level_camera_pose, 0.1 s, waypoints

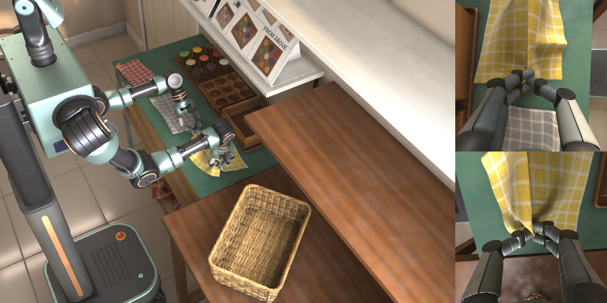R 10 1430 1172, -4 98 19, 86 -6 50, 0, tips 0 -5 141, 12 7 145, -12 8 144. L -98 1429 1340, 34 88 -34, -85 14 -50, 0, tips 0 0 142, 12 -3 145, -12 -3 145. Base. Camera 1484, 2 76 65, 100 -3 0
R502858543496598519586494550000t500500500i500500500m500500500 L475857585534588466415514450000t500500500i500500500m500500500 B500500500

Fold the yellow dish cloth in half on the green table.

R502857543496598520586494550000t500520487i500480489m500483491 L476857585534587466414514451000t500493497i500508496m500510496
